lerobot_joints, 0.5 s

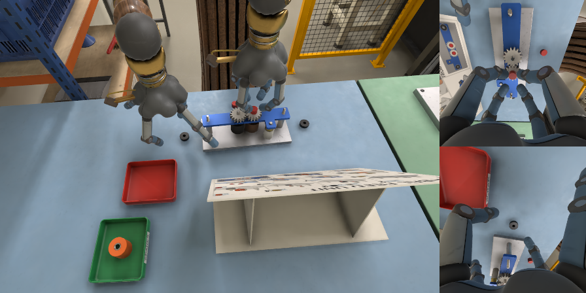R joints 83 23 -89 93 23 -93 -132, 558 -377 79, 0 0 -100, -76 65 0, 87, tips 0 -53 179, 147 0 157, 0 53 179, -144 0 159. L joints -12 25 -36 79 14 -98 86, 574 -135 137, 1 0 -100, -79 -61 0, 31, tips 0 26 179, 26 0 179, 0 -25 178, -26 0 178. Torso joints 663. Base. Camera 991 -313 630, -52 9 -85, 22 97 -3
{"right_j1.pos": 83.3, "right_j2.pos": 22.9, "right_j3.pos": -89.0, "right_j4.pos": 93.2, "right_j5.pos": 22.7, "right_j6.pos": -93.3, "right_j7.pos": -132.1, "right_grip.pos": 45, "right_thumb_x.pos": 0.0, "right_thumb_y.pos": -53.1, "right_thumb_z.pos": 178.8, "right_index_x.pos": 146.6, "right_index_y.pos": -0.1, "right_index_z.pos": 157.1, "right_middle_x.pos": -0.3, "right_middle_y.pos": 53.5, "right_middle_z.pos": 178.5, "right_ring_x.pos": -144.4, "right_ring_y.pos": 0.0, "right_ring_z.pos": 159.1, "left_j1.pos": -12.4, "left_j2.pos": 24.6, "left_j3.pos": -36.3, "left_j4.pos": 79.0, "left_j5.pos": 14.1, "left_j6.pos": -98.5, "left_j7.pos": 86.1, "left_grip.pos": 16, "left_thumb_x.pos": 0.0, "left_thumb_y.pos": 25.5, "left_thumb_z.pos": 178.7, "left_index_x.pos": 26.0, "left_index_y.pos": 0.3, "left_index_z.pos": 178.6, "left_middle_x.pos": 0.3, "left_middle_y.pos": -25.3, "left_middle_z.pos": 178.5, "left_ring_x.pos": -25.8, "left_ring_y.pos": 0.3, "left_ring_z.pos": 178.4, "t1.pos": 662.7, "forward.pos": 0.0, "left.pos": 0.0, "turn_left.pos": 0.0}

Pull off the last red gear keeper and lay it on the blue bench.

{"right_j1.pos": 83.3, "right_j2.pos": 22.9, "right_j3.pos": -89.1, "right_j4.pos": 93.2, "right_j5.pos": 22.7, "right_j6.pos": -93.3, "right_j7.pos": -132.1, "right_grip.pos": 45, "right_thumb_x.pos": 0.0, "right_thumb_y.pos": -53.4, "right_thumb_z.pos": 178.8, "right_index_x.pos": 145.6, "right_index_y.pos": -0.6, "right_index_z.pos": 157.7, "right_middle_x.pos": -0.3, "right_middle_y.pos": 53.9, "right_middle_z.pos": 178.6, "right_ring_x.pos": -146.5, "right_ring_y.pos": 0.0, "right_ring_z.pos": 157.6, "left_j1.pos": -12.8, "left_j2.pos": 24.6, "left_j3.pos": -36.0, "left_j4.pos": 76.5, "left_j5.pos": 14.4, "left_j6.pos": -96.4, "left_j7.pos": 86.1, "left_grip.pos": 16, "left_thumb_x.pos": 0.0, "left_thumb_y.pos": 26.4, "left_thumb_z.pos": 178.3, "left_index_x.pos": 26.3, "left_index_y.pos": 0.3, "left_index_z.pos": 178.9, "left_middle_x.pos": 0.4, "left_middle_y.pos": -25.3, "left_middle_z.pos": 178.5, "left_ring_x.pos": -26.2, "left_ring_y.pos": 0.3, "left_ring_z.pos": 178.7, "t1.pos": 662.7, "forward.pos": 0.0, "left.pos": 0.1, "turn_left.pos": 0.0}
